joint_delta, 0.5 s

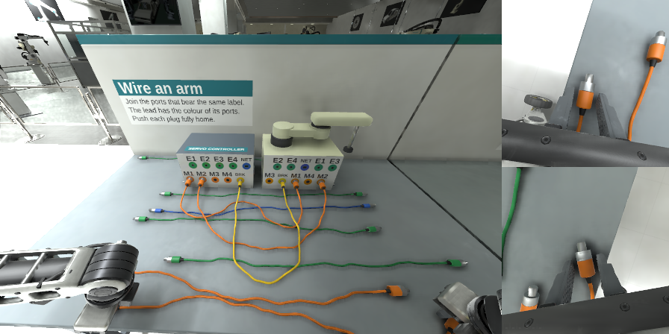R joints 23 101 -71 137 36 -61 121, 237 -427 20, 19 -31 -93, -86 -51 0, 33. L joints 56 70 -97 138 48 -101 170, 230 330 20, -4 46 -89, 100 10 0, 32. Torso joints 460. Base. Head 3 36. Camera 127 4 499, 81 4 -59, 5 -100 0

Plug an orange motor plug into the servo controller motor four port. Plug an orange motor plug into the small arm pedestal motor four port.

R512505521503535488478467 L520504519504527485481468
